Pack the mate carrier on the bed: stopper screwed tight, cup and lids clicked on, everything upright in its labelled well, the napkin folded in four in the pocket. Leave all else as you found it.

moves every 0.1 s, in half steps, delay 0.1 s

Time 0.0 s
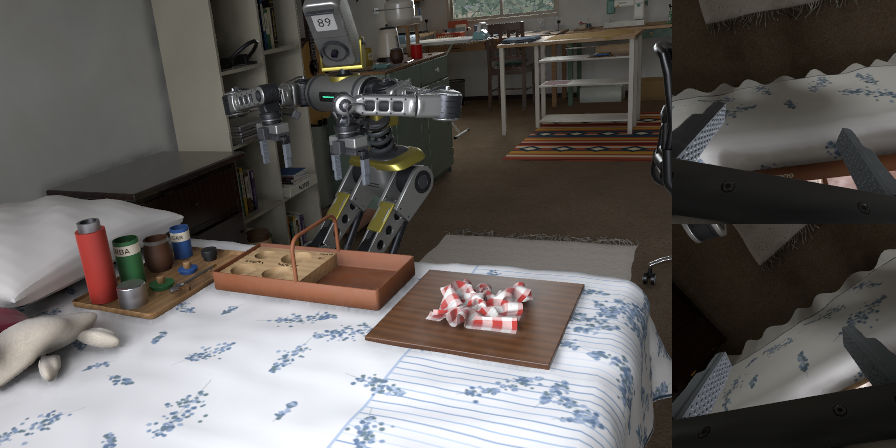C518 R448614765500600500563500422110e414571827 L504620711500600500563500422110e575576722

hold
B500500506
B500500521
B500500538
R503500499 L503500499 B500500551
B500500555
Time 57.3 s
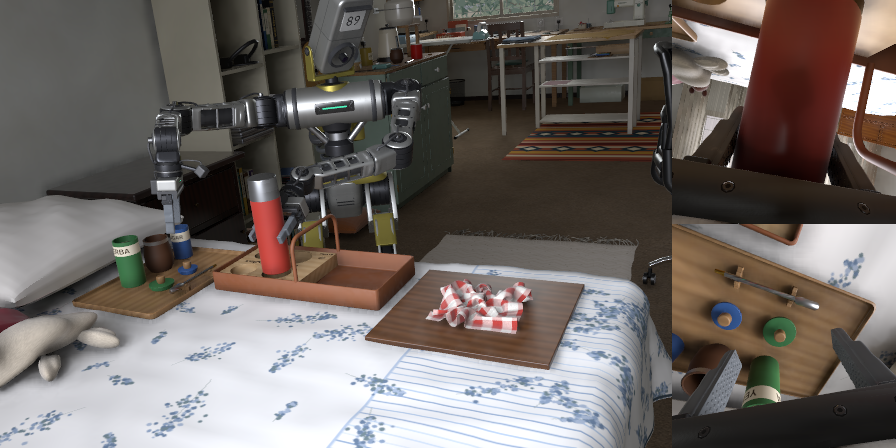C518 R389624651492600497502497400090e386565724 L449629630458541419589500454070e537600704

R435570513502554490500
R448556509501542492500
R464538506501528494500
R483520503499516497500
R496506500
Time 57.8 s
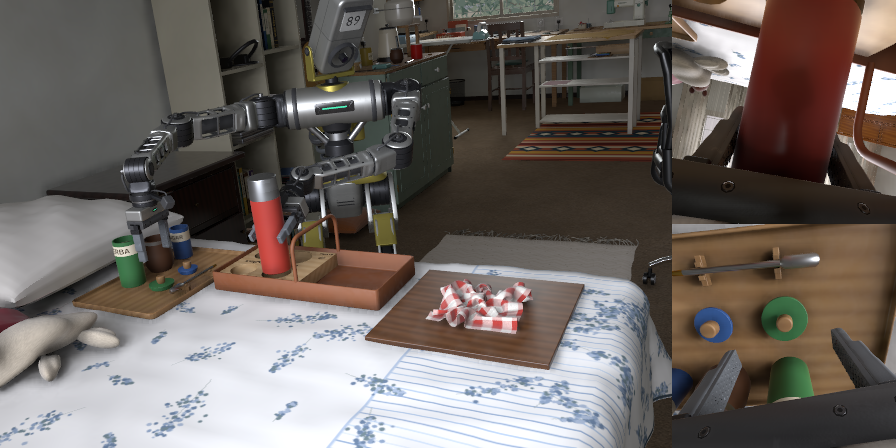C518 R374639654500600500462500408090e385573724 L449629630458541419589500454070e537600704

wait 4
R500498500
hold
hold
hold
R503522499500500500460
R504548500
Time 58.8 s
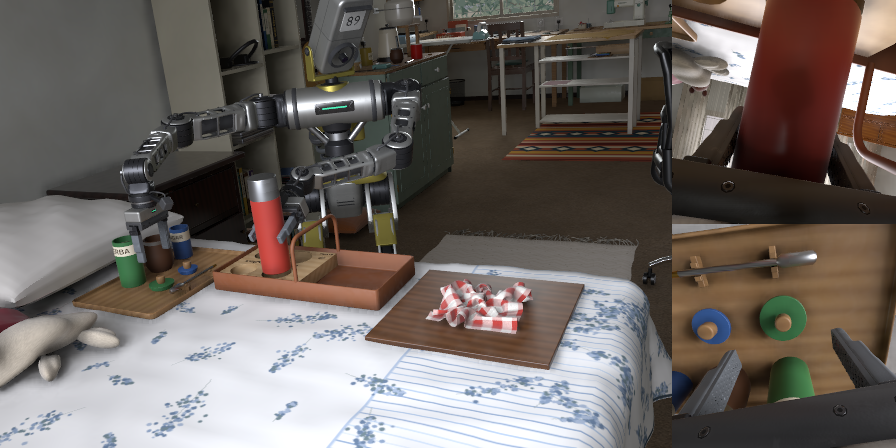C518 R374639654500600500462500408090e385573724 L449629630458541419589500454070e537600704

R502564501
R502568501
R502558501
R500542500
R500522500
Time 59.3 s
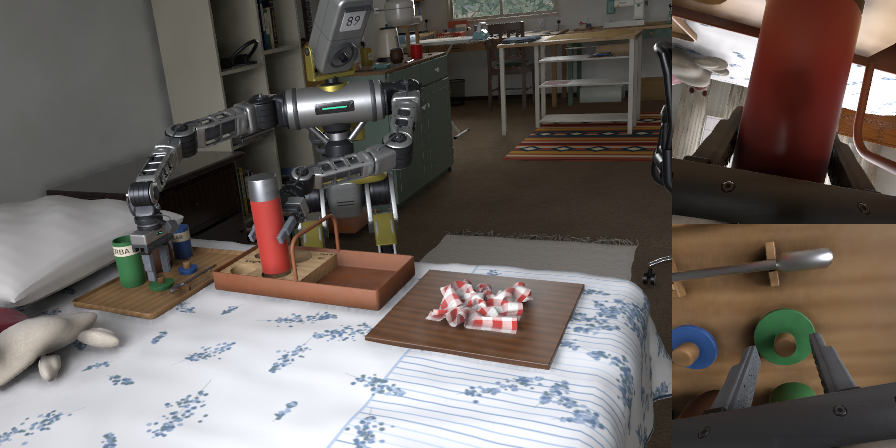C518 R375656654500600500462500408050e388582722 L449629630458541419589500454070e537600704

R500506500
hold
hold
R500498500500500500460
R500498500500500500460
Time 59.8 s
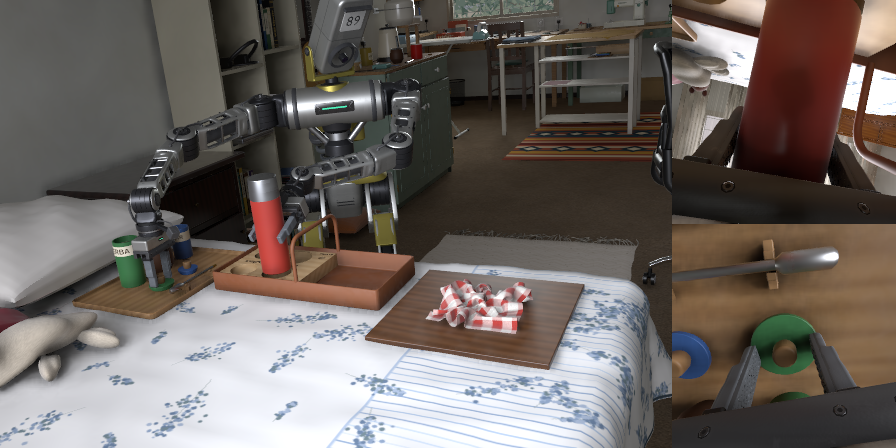C518 R375658654500600500462500408036e389582722 L449629630458541419589500454070e537600704

R500500500500500500465
hold
R500484500
R500456500
R499426502e484460511
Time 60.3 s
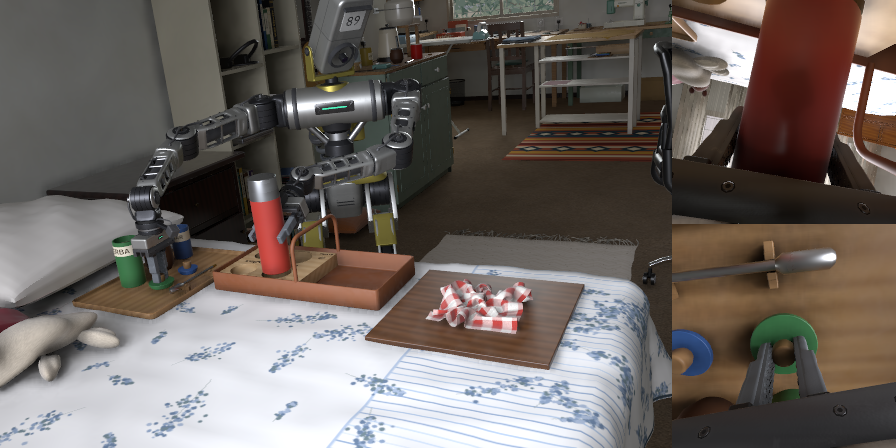C518 R375653654500600500462500408021e387580723 L449629630458541419589500454070e537600704

R500404500e486450511
R499392502
R497390503
R479408513
R455436526
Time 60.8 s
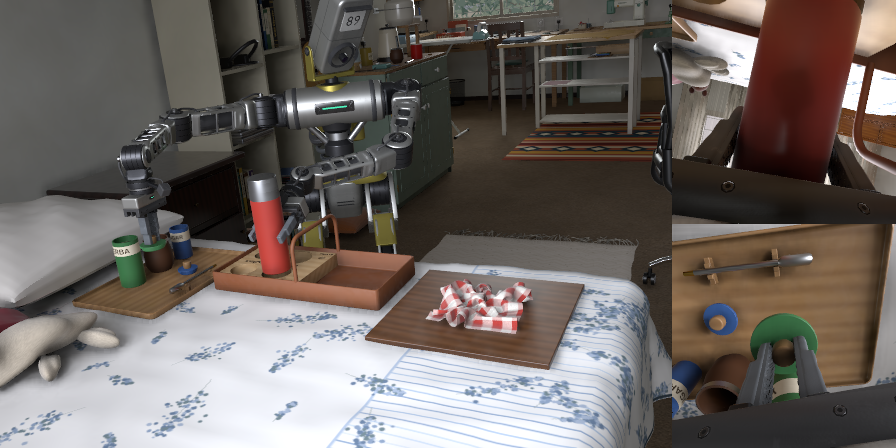C518 R373626655500600500462500408021e384568726 L449629630458541419589500454070e537600704

R435466537
R427488542
R429498541
R441500533
R462500522
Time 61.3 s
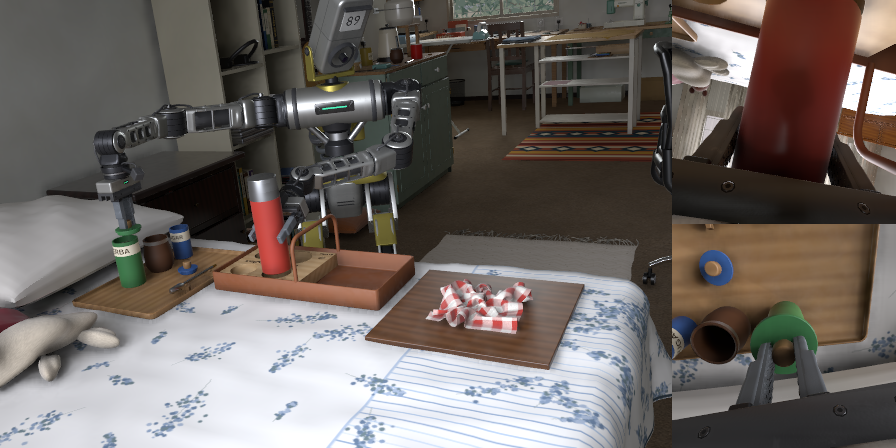C518 R356621664500600500462500408021e380568732 L449629630458541419589500454070e537600704

hold
R497500501
R500500500
hold
R502508501
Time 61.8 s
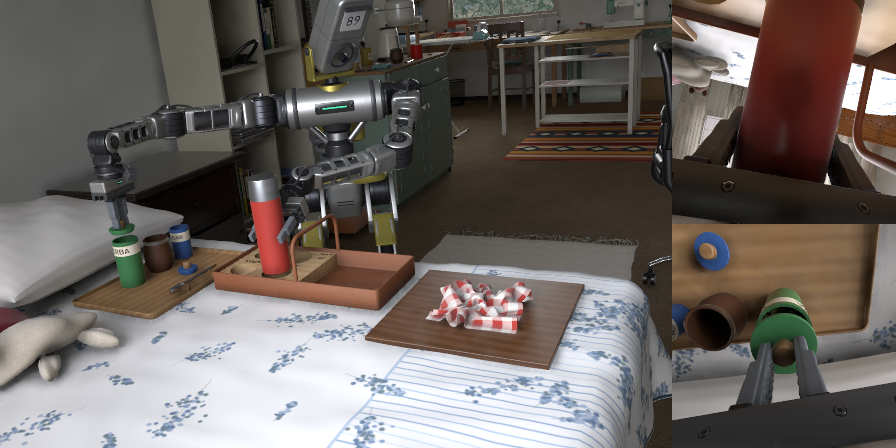C518 R353621666500600500462500408021e379568733 L449629630458541419589500454070e537600704

R503520499e500500496
R502528496
R501528498
R500528500
R500526500
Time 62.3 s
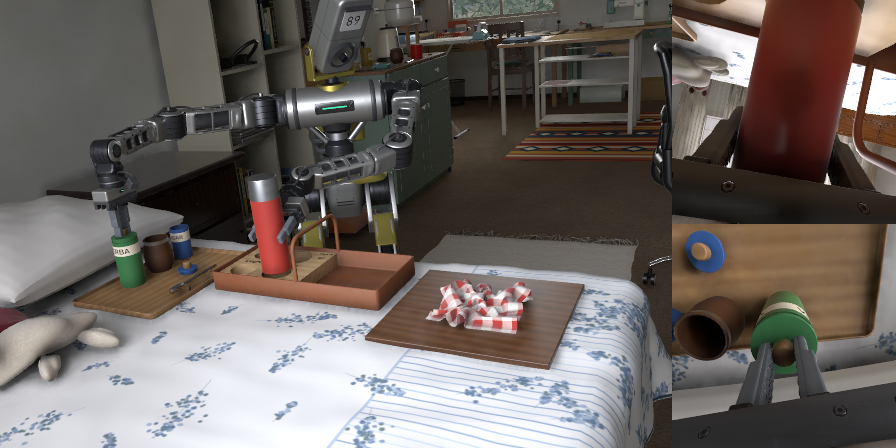C518 R353628666500600500462500408021e379570733 L449629630458541419589500454070e537600704

R500528500
R500536500
R499542502
hold
hold
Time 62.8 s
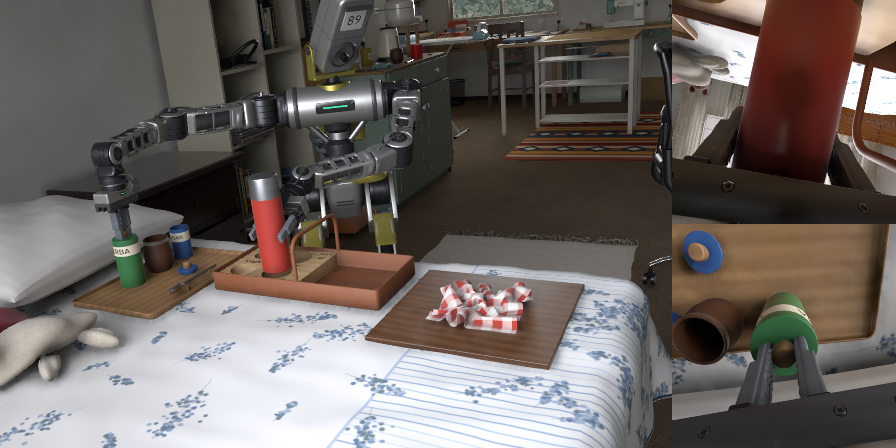C518 R353629666500600499462499408021e379570733 L449628630458541419589500454070e537600704

R497520501503500499530
R497504501
R499500502500500500500
R499496502
R500474500
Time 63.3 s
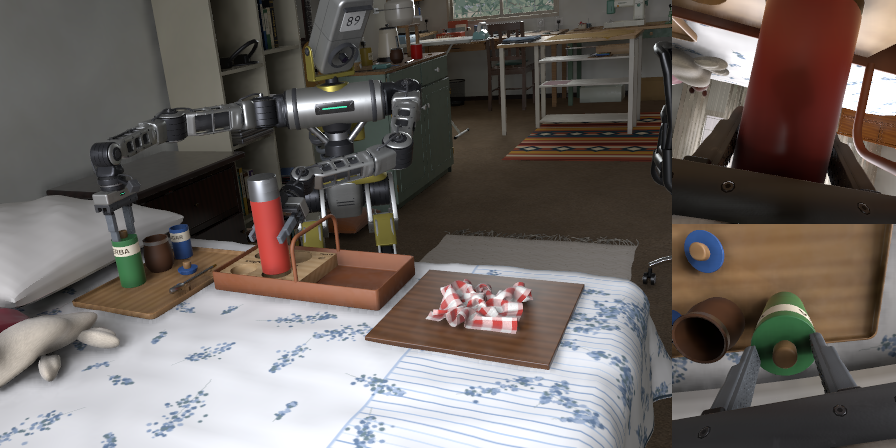C518 R353629666500600500462500408051e379570733 L449629630458541419589500454070e537600704

R508454501500496500500
R537454510500482500500
R567470521500466500500
R584492527500458500500e476492549
R590512529500454500500
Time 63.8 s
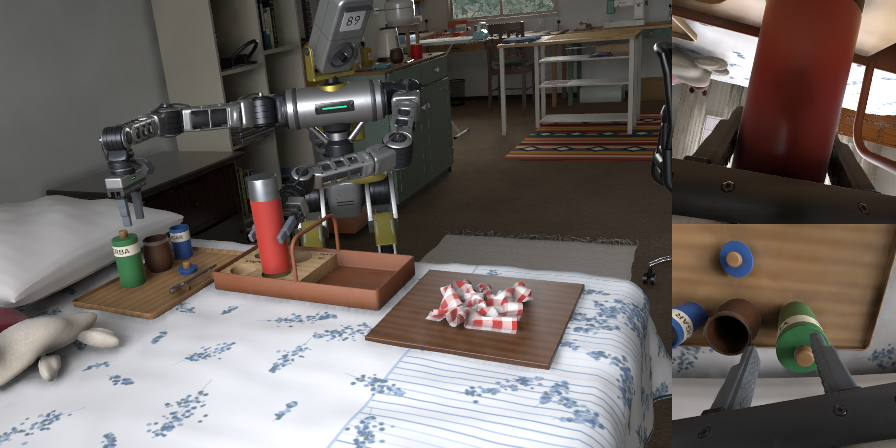C518 R363620669500600500479500402051e376567739 L449629630458541419589500454070e537600704

R591528527501454498500
R584540527501458498500
R567558521501472498500
R546574514501484498500
R527568508
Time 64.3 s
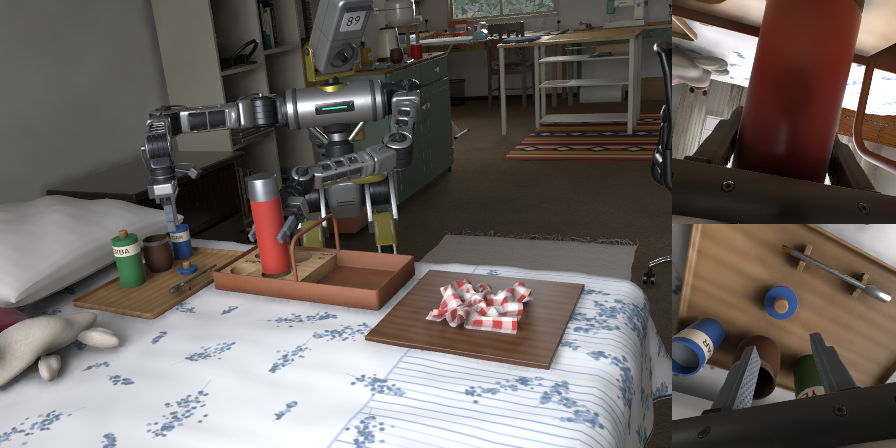C518 R385631675500600500514500401051e372570746 L449629630458541419589500454070e537600704

R515550505500498500500
R507526503
hold
hold
hold
R499522497
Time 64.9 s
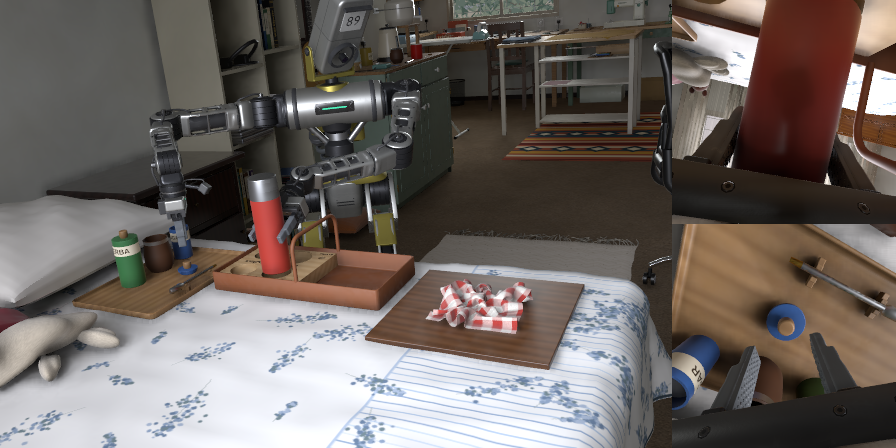C518 R388640677500600500516500401051e373572746 L449629630458541419589500454070e537600704

R499544497
R500560500e504510486
R500562500e506508487
R500554500
R500540500
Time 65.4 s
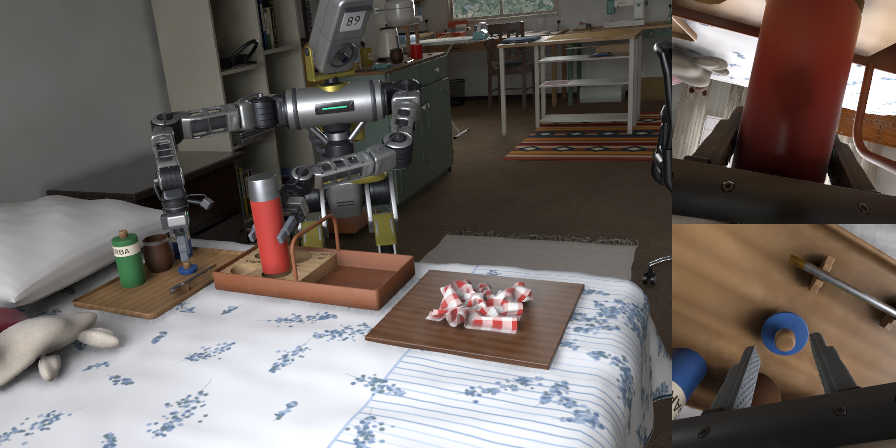C518 R388654676500600500516500401051e374575742 L449629630458541419589500454070e537600704

R499520502
hold
R500500500
hold
R500500500500500500460
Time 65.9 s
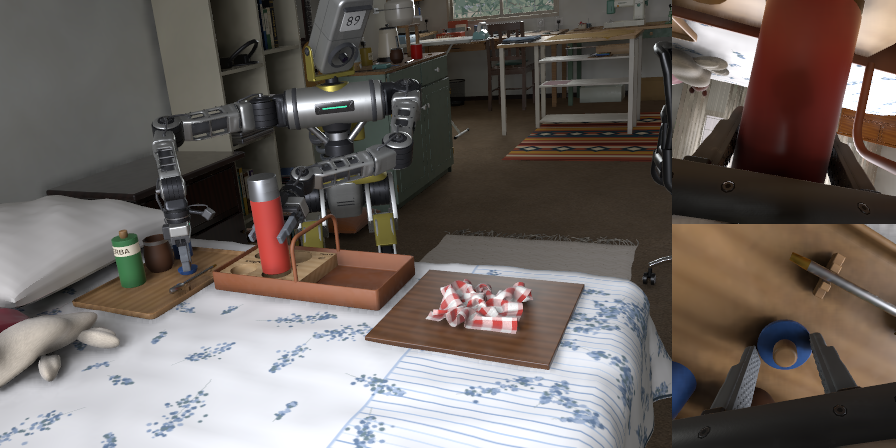C518 R387658676500600500516500401051e374576742 L449629630458541419589500454070e537600704

R502500501500500500460
R502500501500500500470
hold
R499496502
R497474507
R496446514
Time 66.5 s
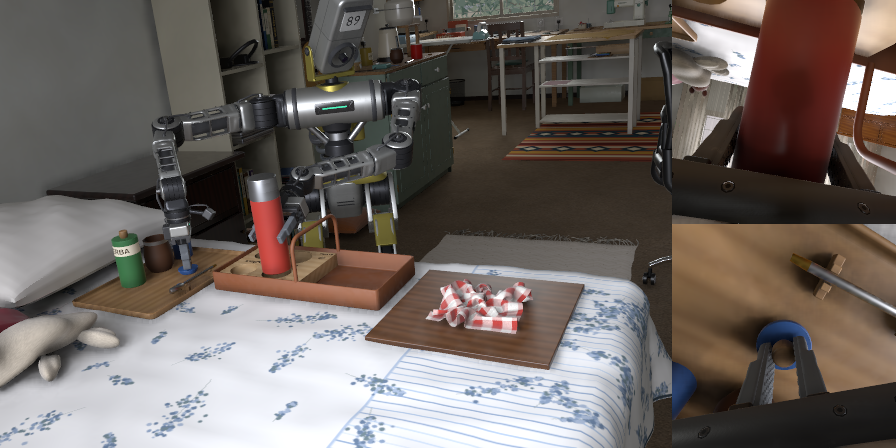C518 R388657677500600500516500401021e374575743 L449629630458541419589500454070e537600704

R494422519
R493408525
R490410537500494500500
R486424551500488500500
R480452564501478498500
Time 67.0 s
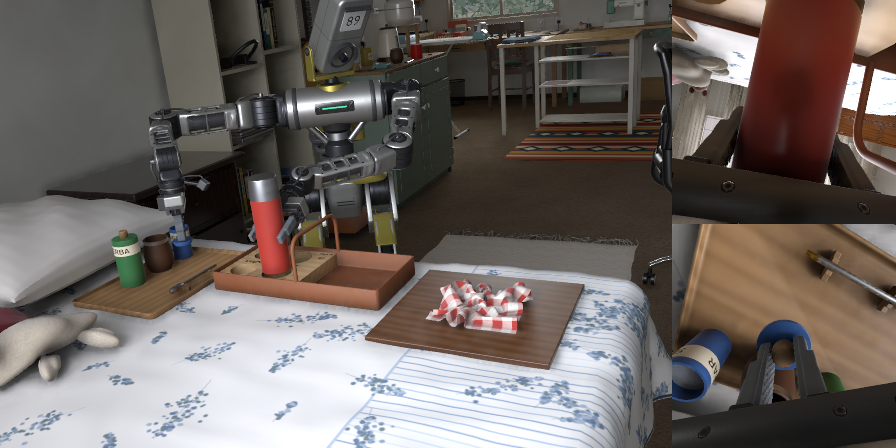C518 R385635684500600499519499402021e369572757 L449629630458541419589500454070e537600704

R478478573503470499500
R478494580502466501500
R478498580500466500500
R481500566500470500500
R487500549502478501500e507516549
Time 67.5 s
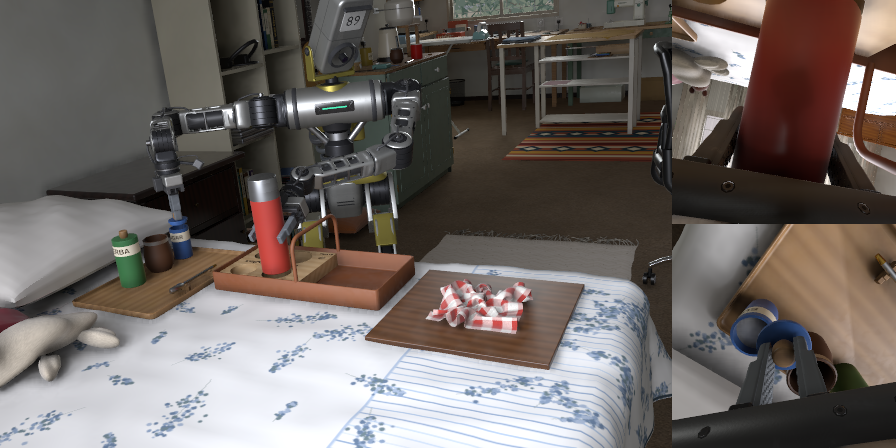C518 R380630703500600500544499410021e368574774 L449629630458541419589500454070e537600704

R494500528502488501500
R499500508
hold
hold
R498514499
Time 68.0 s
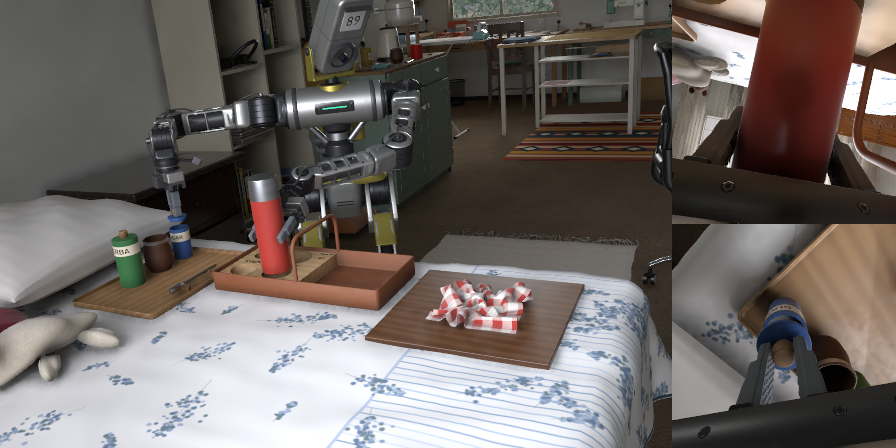C518 R378630710500600500553500415021e368577781 L449629630458541419589500454070e537600704

R498528499
R500530500
R499526502
R499526502
R500526500
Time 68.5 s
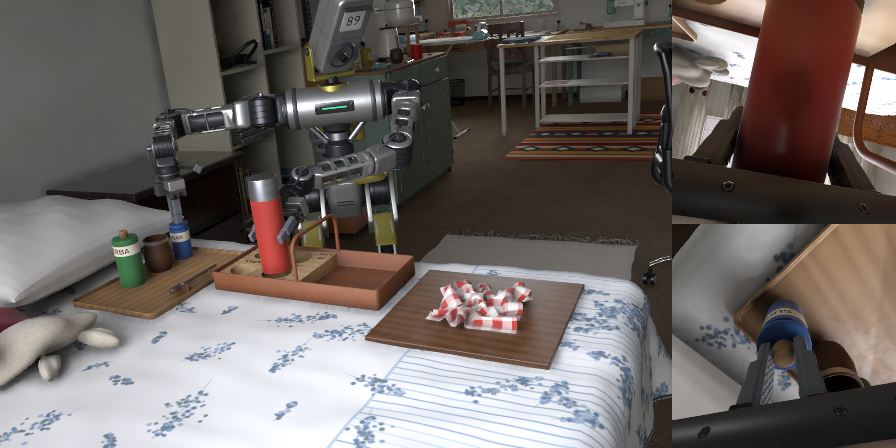C518 R378637710500600500553500415021e368576781 L449629630458541419589500454070e537600704

R499530502
R499538502
R500538504
hold
hold
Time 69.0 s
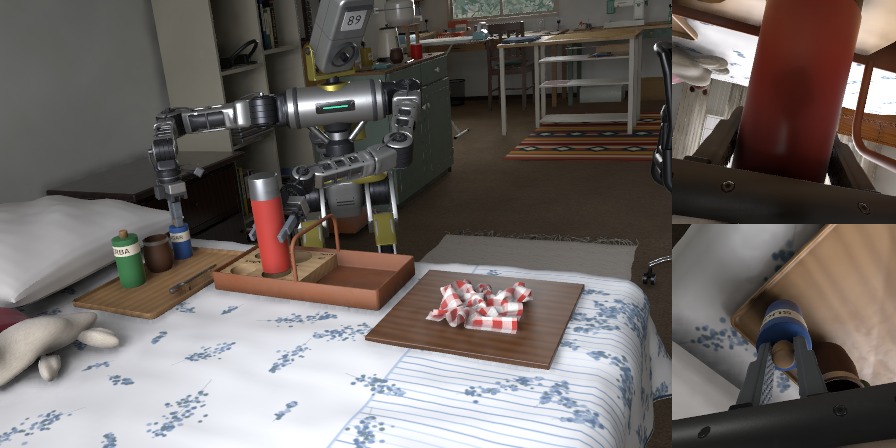C518 R378638709499600499553500415021e368576780 L449628630458541419589500454070e537600704

hold
R498520504 L496512498499500502500
R498502504 L495524496497500501500
R501480503 L499532497
R501456503 L499532502
